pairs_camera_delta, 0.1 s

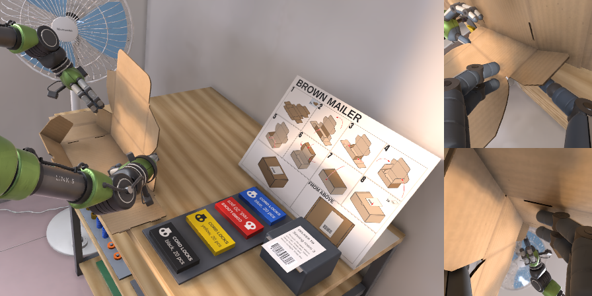R -230 45 984, -33 -7 94, -86 43 -27, 45, tips 0 -32 146, 12 31 146, -12 30 147. L -358 -115 1114, 67 74 -4, -10 15 98, 46, tips 0 32 145, 12 -31 146, -12 -31 146. Base. Camera 1433, 15 -82 -56

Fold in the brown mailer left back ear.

R: position x=-3 y=+7 z=+3 rotation rx=-0.1 ry=+0.7 rz=-0.9 grip=+4 thumb thumb_x=+0 thumb_y=+2 thumb_z=+0 index index_x=+0 index_y=+13 index_z=+3 middle middle_x=+0 middle_y=+0 middle_z=+0 | L: position x=-4 y=+17 z=-29 rotation rx=-5.8 ry=-13.7 rz=+2.4 grip=-1 thumb thumb_x=+0 thumb_y=+0 thumb_z=+0 index index_x=+0 index_y=+0 index_z=+0 middle middle_x=+0 middle_y=+0 middle_z=+0
